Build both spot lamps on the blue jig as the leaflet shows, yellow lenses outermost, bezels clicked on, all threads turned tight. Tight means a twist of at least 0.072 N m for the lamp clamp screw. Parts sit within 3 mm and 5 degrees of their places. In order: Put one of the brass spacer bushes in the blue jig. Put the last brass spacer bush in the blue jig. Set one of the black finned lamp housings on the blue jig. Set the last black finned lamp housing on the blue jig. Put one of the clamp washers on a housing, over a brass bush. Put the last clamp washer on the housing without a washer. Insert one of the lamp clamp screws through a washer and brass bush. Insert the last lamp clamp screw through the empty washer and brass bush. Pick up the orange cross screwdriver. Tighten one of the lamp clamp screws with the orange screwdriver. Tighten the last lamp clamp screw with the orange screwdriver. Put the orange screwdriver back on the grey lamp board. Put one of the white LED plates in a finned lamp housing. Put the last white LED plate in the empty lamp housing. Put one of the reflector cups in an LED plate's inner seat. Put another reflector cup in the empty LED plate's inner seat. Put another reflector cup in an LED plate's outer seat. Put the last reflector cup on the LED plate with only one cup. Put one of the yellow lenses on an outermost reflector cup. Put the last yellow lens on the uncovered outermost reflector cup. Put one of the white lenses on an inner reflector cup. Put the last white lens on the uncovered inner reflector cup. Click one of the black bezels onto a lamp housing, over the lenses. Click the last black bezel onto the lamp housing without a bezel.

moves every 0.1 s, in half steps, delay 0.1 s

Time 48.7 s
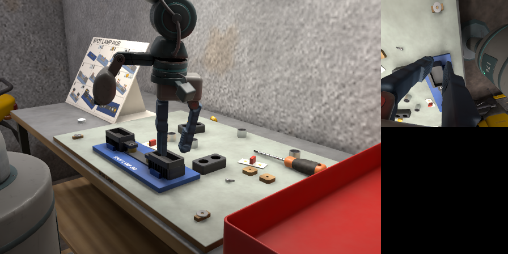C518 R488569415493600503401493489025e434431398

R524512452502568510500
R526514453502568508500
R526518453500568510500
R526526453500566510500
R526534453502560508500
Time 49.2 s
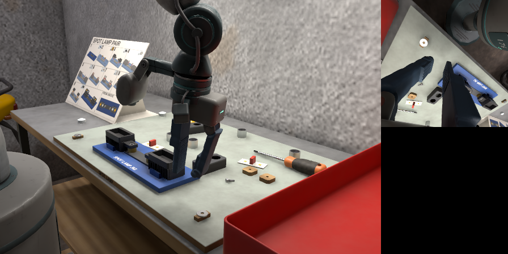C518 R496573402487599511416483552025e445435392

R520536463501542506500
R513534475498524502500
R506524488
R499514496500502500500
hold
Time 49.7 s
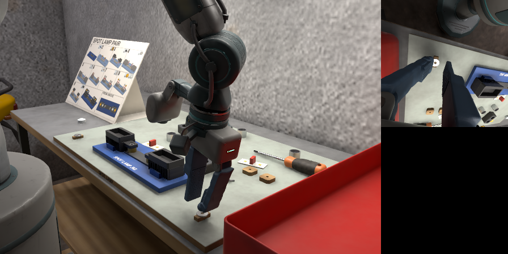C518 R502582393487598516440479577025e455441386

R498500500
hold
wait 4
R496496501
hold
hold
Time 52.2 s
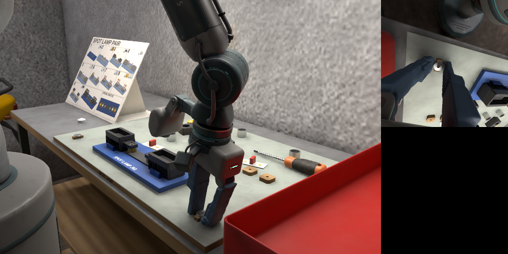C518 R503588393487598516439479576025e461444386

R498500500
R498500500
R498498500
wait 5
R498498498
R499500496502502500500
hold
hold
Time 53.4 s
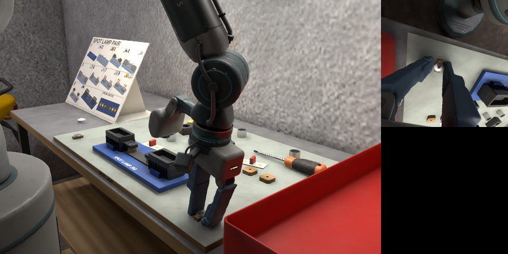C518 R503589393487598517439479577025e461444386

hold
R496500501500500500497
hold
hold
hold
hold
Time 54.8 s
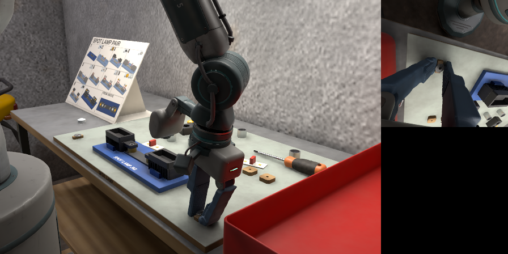C518 R503589393487598517440479577019e461444386

hold
R498498500
hold
R498498500500500500497
hold
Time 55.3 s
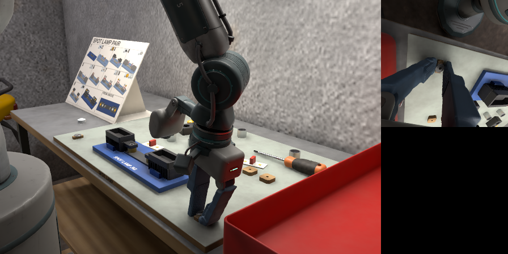C518 R503589393487598517440479577019e461444385

R498498500500500500497
hold
hold
hold
hold
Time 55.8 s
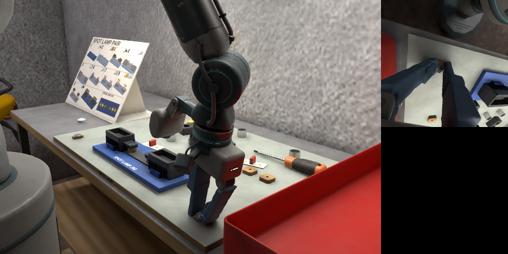C518 R503589393487598517440479577015e461444385

hold
hold
hold
hold
hold
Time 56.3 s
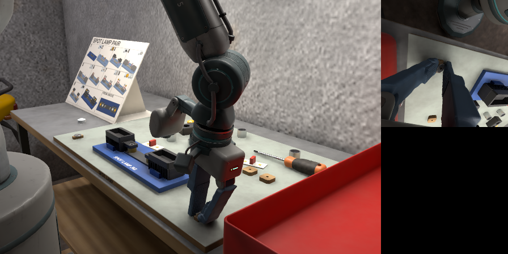C518 R503588393487598517440479577015e461444386

R498498500
hold
hold
hold
R498498500
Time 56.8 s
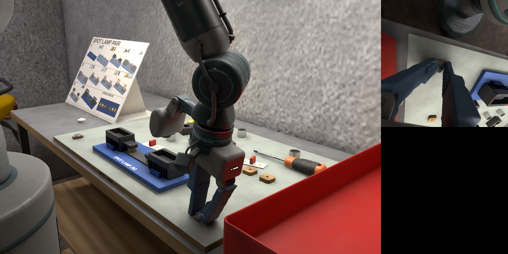C518 R503588393487598517440479577015e461444386

hold
hold
hold
R498498500500500500504
hold
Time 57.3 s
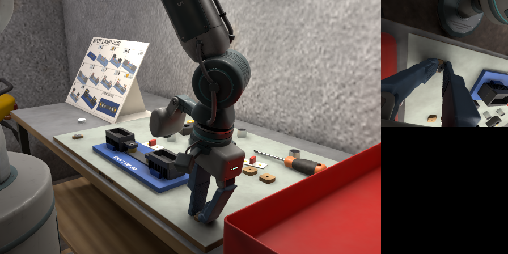C518 R503588393487598517440479577015e461444386

R498498500500500500506
hold
R496496499500500500503
hold
R498498500
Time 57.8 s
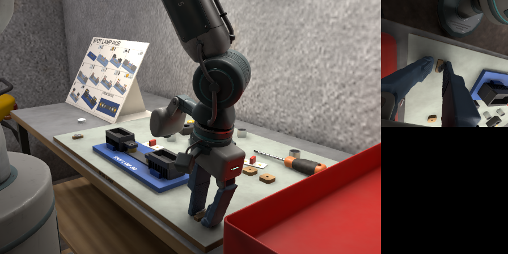C518 R503588393486598517440478577025e461444386

hold
R498498500
hold
hold
hold
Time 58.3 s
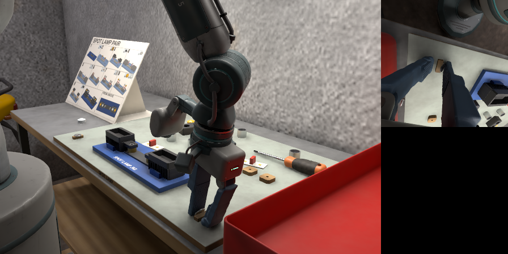C518 R503588393486598517440478577025e461444386

R498498500500500498494
hold
R498498500500500500500
hold
R498498498500500500491
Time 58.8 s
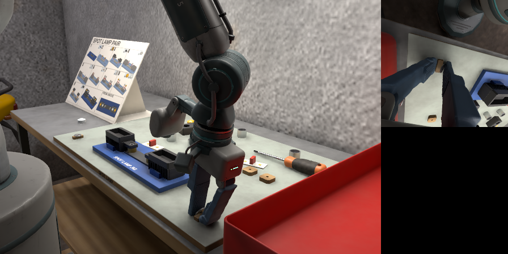C518 R503588393487598517440479577019e461444386

R496500499
R496500501
hold
R496502501500500500491
hold
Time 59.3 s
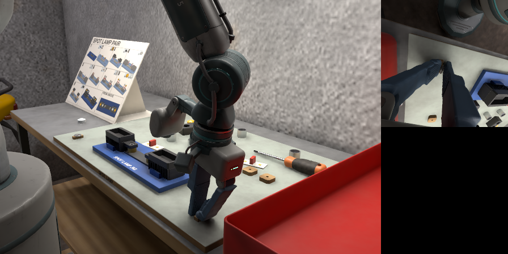C518 R503588393487598517440479577005e461444386

R498502500
hold
hold
hold
R498490498
R498478500
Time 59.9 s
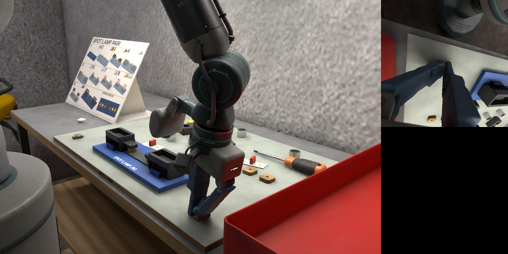C518 R503589393487598517440479577001e461444386

R495456505
R489438513500494500500
R478424530500478500500
R468422550500460500500
R459434565500442502500
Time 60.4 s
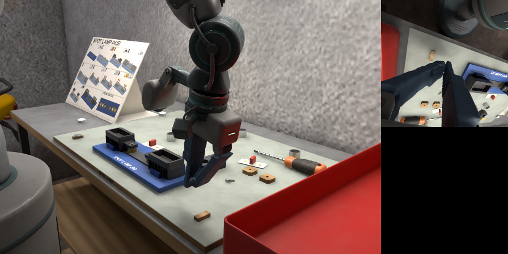C518 R500574397486598515431479570001e451438388

R456452569500430502500
R456466569502426502500
R456474569503426503500
R456484567501426504500
R458490569499426504500
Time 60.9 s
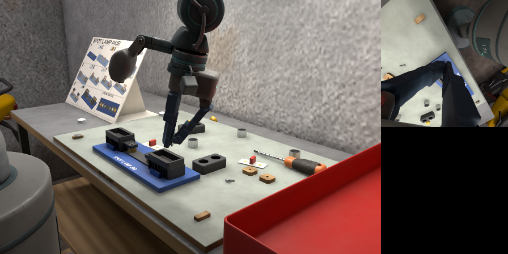C518 R489563416478598503403478512001e439432398

R458498569499426504500
R459508571501428504500
R459524571501432504500
R460540566499440504500
R470548548499462504500
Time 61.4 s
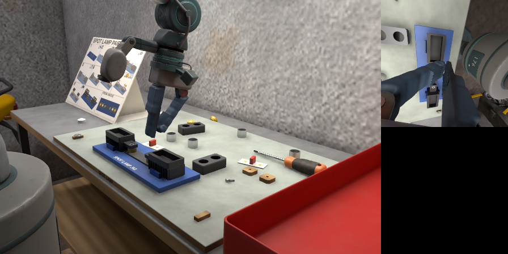C518 R477568437479596484421473444001e438435413

R483546526500484502500
R494532508
R498516500
R498506498
hold
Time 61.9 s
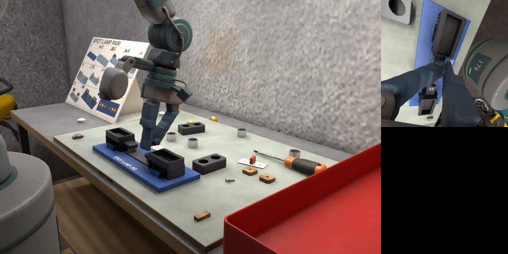C518 R475576440479596483426473439001e442438418

hold
hold
R500498500
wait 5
R500498498
hold
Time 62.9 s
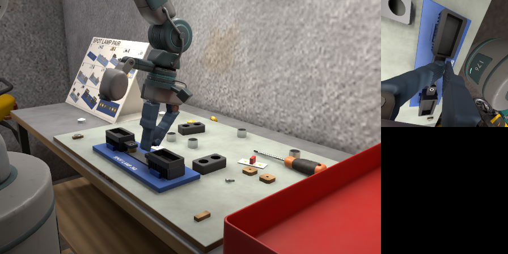C518 R475576440479596483426473439001e442438418

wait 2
R498500498
R499504496
R499506494
R499506496
R498504498
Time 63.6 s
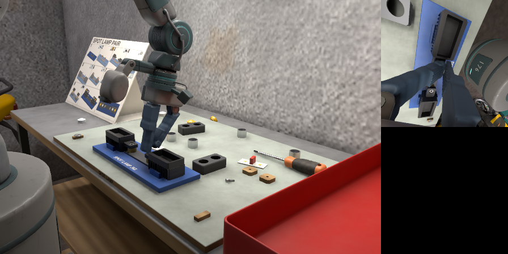C518 R476577440479596483426473439001e443438418

R498502500
R498502500
R498500498502498500500
R498500498
R498498498500500500500
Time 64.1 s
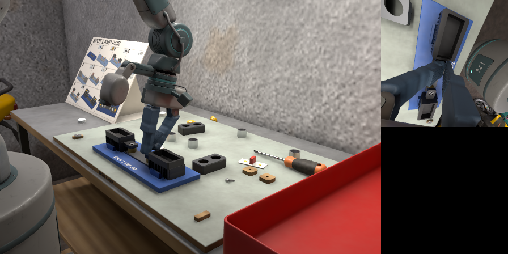C518 R475578440479596483426473438001e443439419

hold
hold
R500498500500500500510
R500498500500500500506
hold
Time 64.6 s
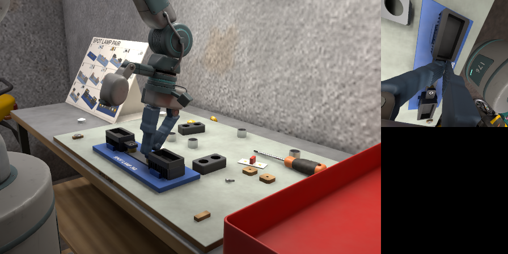C518 R476578440479596483426473439012e443439419

hold
R498500498500500500505
R498498498
hold
hold
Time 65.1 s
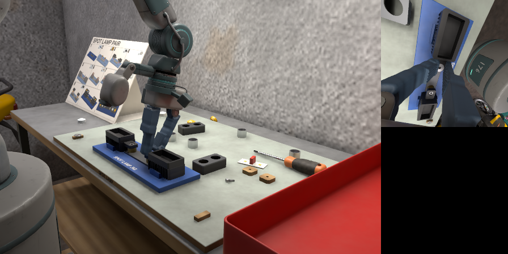C518 R475579440479596483426473439017e444439419

R498498498500500500507
hold
hold
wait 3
R500488500
R497476503
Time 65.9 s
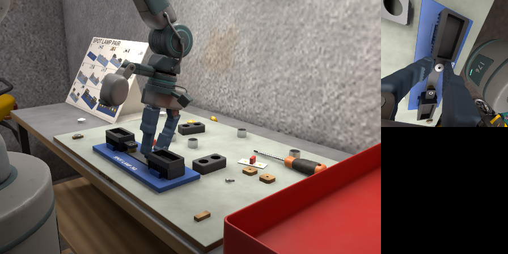C518 R475579440479596483426473439024e444439419

R484464512502494498500
R469458527502486498500
R447464547504468499500
R432476564504450499500
R424486572506440499500
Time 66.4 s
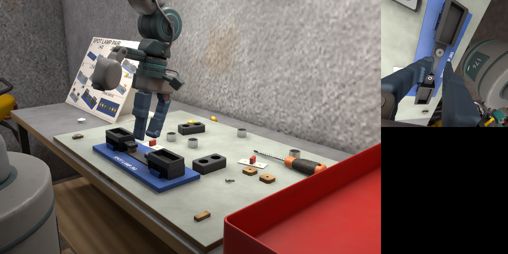C518 R467570448483597481438475426024e431434419

R423492575506434499500
R424498572506430499500
R424502574506430501500
R424506574506430501500
R423510577506432501500
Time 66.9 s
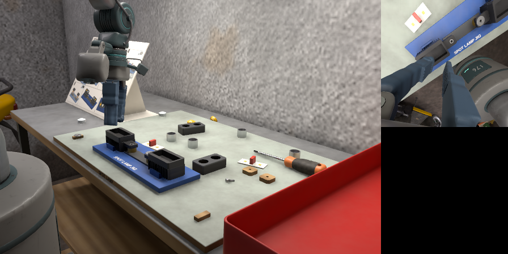C518 R447569468498598479495479402024e419434427

R423514577506432501500
R424520574507434503500
R428528572507438503500
R434534564504446501500
R450538550504464501500
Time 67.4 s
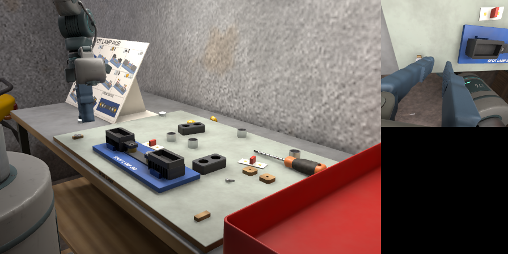C518 R429574487508598484548483414024e411437437

R468536532504482501500
R485528516
R495516503
R498506498
hold
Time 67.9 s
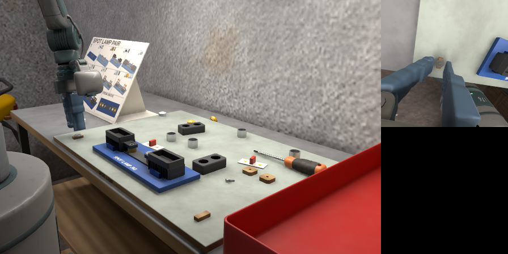C518 R421583495510599488563484424024e408442446

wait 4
R502498498
hold
hold
hold
R501500496
R503502493498498500500
R502506491
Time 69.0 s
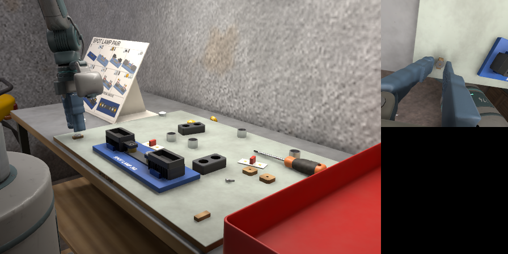C518 R421583495510599488562484423024e408442446

R501508496
R500508498
R500506498
R499506496
R499508496
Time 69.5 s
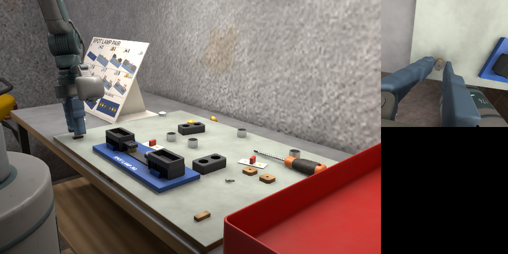C518 R421586494510599487563484424024e408444448

R500508498
R500504498
R500500498
R502500498
hold
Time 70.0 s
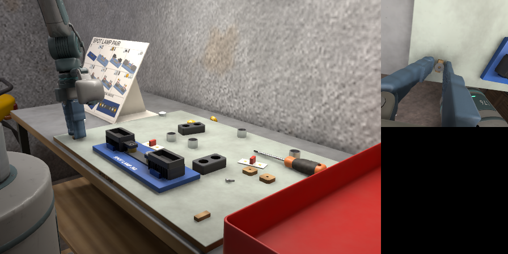C518 R421588494510599487563484424024e408445449

R500500498
hold
R500500498
hold
R500500498
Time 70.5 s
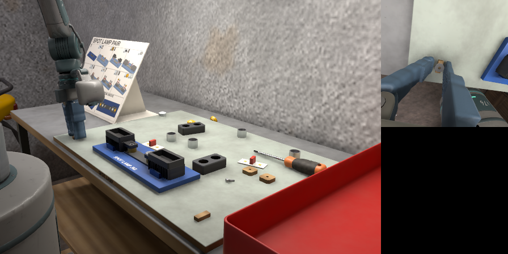C518 R421588494510599487563484424024e409445450

hold
R500500498
R502500498
hold
R500498498
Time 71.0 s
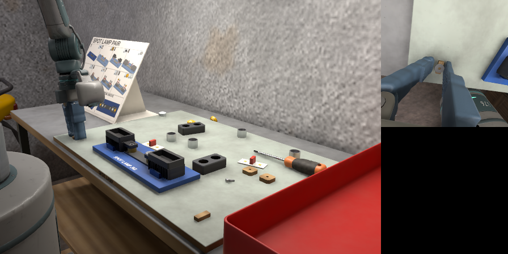C518 R421589494510599487563484424024e409445450

hold
hold
R499498496
hold
hold
R500498498500500500497
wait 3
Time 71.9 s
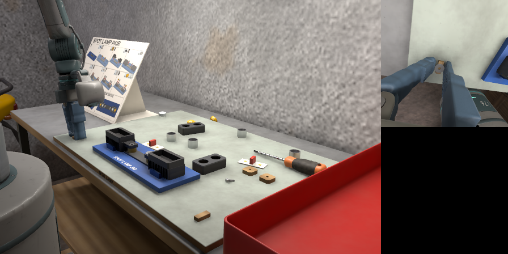C518 R421589494510599487563484424021e408445450

hold
hold
hold
R501498496500500500497
hold
hold
R500498498
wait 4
R500488498
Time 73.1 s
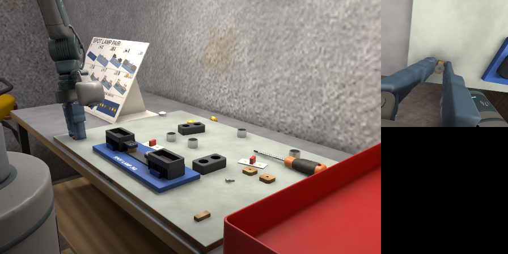C518 R421589494510599487563484424020e408445450

R502476498
R503458495
R505442493
R510424488500506502500
R518412480500514502500
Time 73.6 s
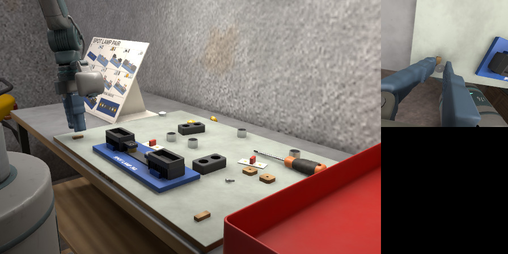C518 R422581494510599487563484424020e408441444

R530410471500526500500
R538414461500540500500
R549426452500554500500
R556438446500564500500
R558454446500568500500
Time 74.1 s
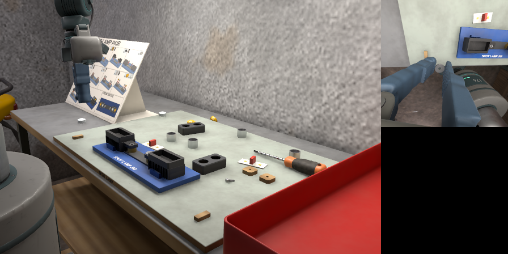C518 R432557484504599486531485406020e411431421

R558468446500570500500
R557482444498570500500
R555494445498570500500
R556510446498570500500
R558524446498570500500
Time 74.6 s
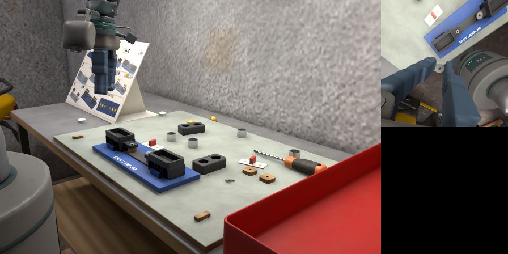C518 R446551471495599486473485405020e414429413

R556544446498566500500
R551560452498556498500
R539574463498538498500
R527580473500522500500
R513570485
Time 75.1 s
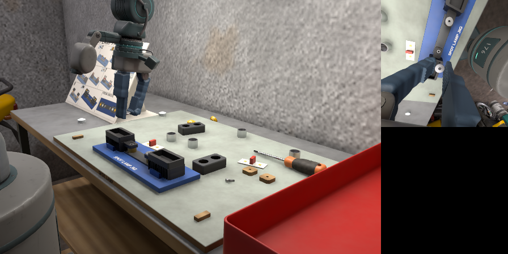C518 R460565458487599490427484434020e425431416

R505550493500502498500
R500530498
R500516498
R500506498
hold
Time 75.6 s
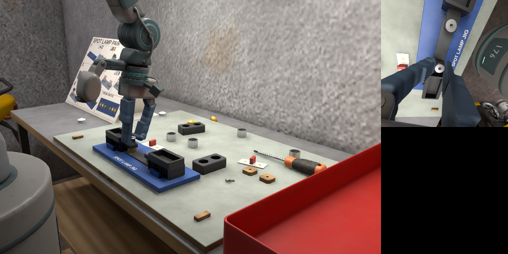C518 R462578456487599490424483437020e433436423

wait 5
R498498500
hold
hold
R498498498
hold
hold
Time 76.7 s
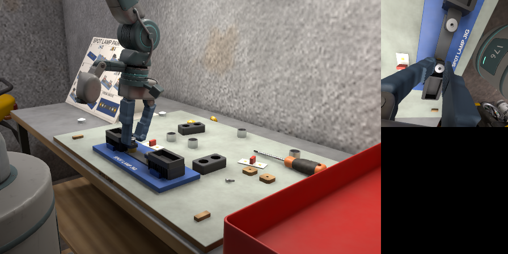C518 R462578456487599490424484437020e433436423

R498500498500500502500
R498504498502498502500
R498506498502498502500
R498504498
hold
R500500498
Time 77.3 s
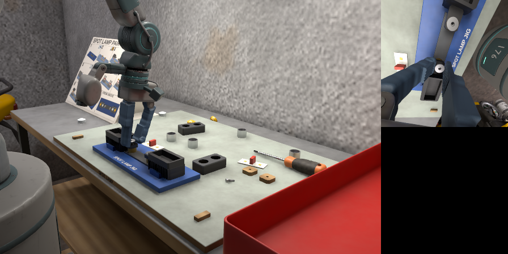C518 R462580456486599491425483436020e434437424

hold
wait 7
R500498498500500500505
hold
hold
R498498500
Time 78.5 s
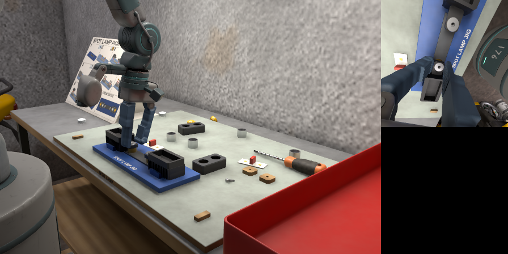C518 R462580456486599491425483436025e434437424

hold
R498496498
R497494497
hold
hold
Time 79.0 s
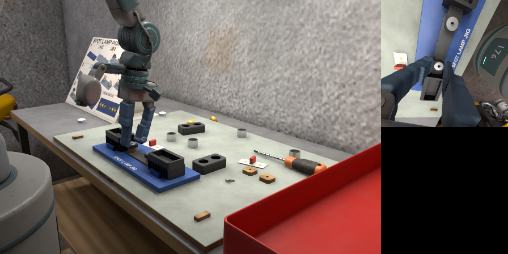C518 R461579456486599491425483436025e434436423

hold
R500484498
R500468498
R498456498
R498450498
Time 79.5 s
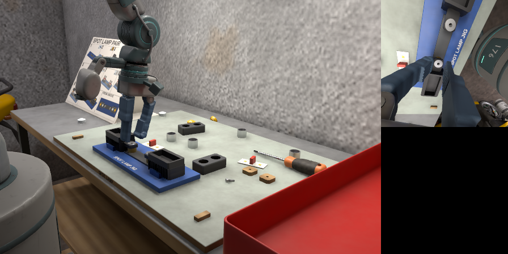C518 R461574456486599491425483436025e430434420

R498448498
R500452498
R500470498
R500488500
hold
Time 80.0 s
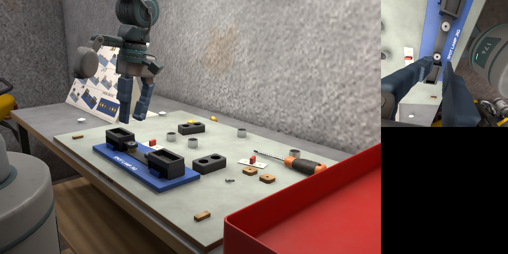C518 R462564456486599491425483436025e425431415

hold
B500501500
B500509500
R498498498 B501523500
B502538500
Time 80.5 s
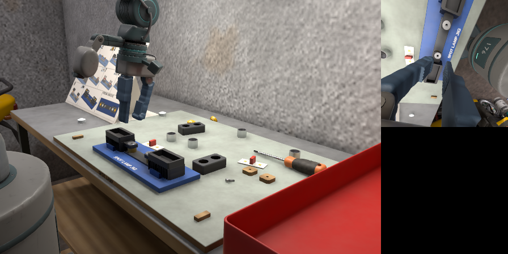C518 R460564457485599491425483436025e425431416

B502549500
B502554500
B502551500
B502542500
B501529500
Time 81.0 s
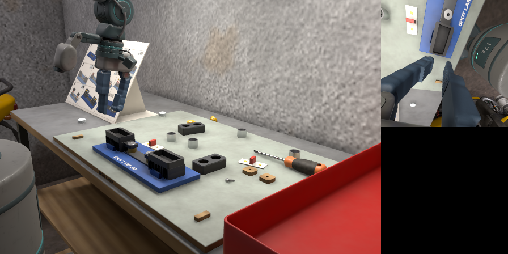C518 R442564478486599491425483436025e408431435

B500514501
hold
hold
hold
hold
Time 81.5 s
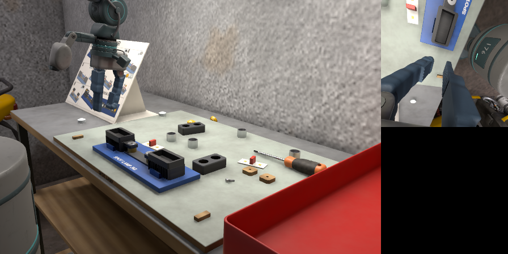C518 R439564482486599491425483436025e403431441

hold
hold
R506486492
R519476485500506500500
R542472470499524496500
